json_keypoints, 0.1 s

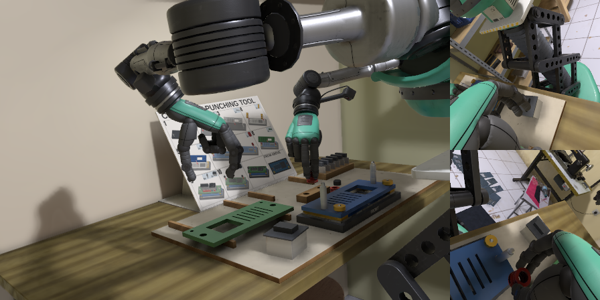R 355 2 926, 1 0 -100, -48 88 -1, 19, tips 15 31 124, 24 64 125, 6 65 125, -10 42 56, -22 42 51. L 341 329 1002, -1 0 -100, 64 77 -1, 53, tips 15 -13 124, 24 -81 125, 6 -81 125, -10 -40 66, -21 -39 60. Base. Camera -220 815 1178, 72 -67 -18, -69 -72 -9
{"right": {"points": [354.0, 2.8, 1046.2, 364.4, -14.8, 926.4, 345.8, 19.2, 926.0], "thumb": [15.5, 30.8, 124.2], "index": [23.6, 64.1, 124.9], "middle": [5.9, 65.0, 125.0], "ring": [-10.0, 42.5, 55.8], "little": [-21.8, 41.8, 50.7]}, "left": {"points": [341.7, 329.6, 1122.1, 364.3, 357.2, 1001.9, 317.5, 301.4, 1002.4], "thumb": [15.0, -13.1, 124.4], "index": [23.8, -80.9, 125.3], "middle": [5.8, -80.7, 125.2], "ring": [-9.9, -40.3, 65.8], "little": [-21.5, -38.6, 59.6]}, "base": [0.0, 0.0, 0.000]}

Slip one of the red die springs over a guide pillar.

{"right": {"points": [327.8, 16.7, 1062.9, 331.9, 4.8, 943.0, 323.4, 27.6, 942.9], "thumb": [16.3, 40.8, 121.7], "index": [22.5, 59.6, 123.2], "middle": [6.5, 59.3, 123.1], "ring": [-10.2, 42.7, 55.6], "little": [-21.4, 41.8, 50.6]}, "left": {"points": [341.5, 329.7, 1122.2, 364.2, 357.3, 1002.0, 317.4, 301.6, 1002.4], "thumb": [15.0, -13.6, 124.3], "index": [23.6, -81.3, 125.3], "middle": [6.2, -80.7, 125.0], "ring": [-9.9, -40.3, 65.4], "little": [-20.9, -38.6, 59.0]}, "base": [0.0, 0.1, 0.000]}
